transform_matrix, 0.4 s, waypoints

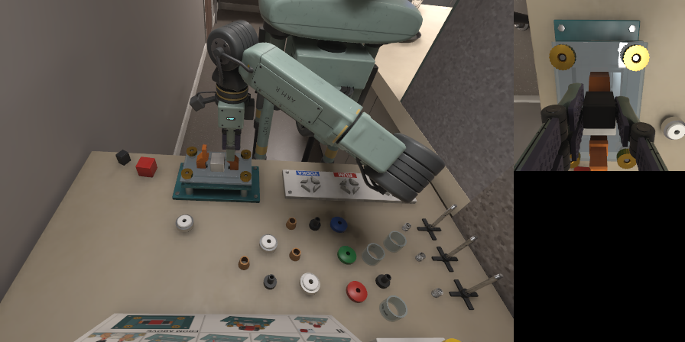R 389 -251 138, 0 0 -100, 100 0 0, 29. Base. Camera 862 -238 571, -68 8 -73, 2 100 9
matrix: 0.002 1.000 -0.004 0.389 1.000 -0.002 0.001 -0.251 0.001 -0.004 -1.000 0.138; gripper: 0.029
base: 0.000 0.000 0.000

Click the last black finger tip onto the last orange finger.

matrix: -0.001 1.000 -0.002 0.389 1.000 0.001 -0.002 -0.251 -0.002 -0.002 -1.000 0.143; gripper: 0.037
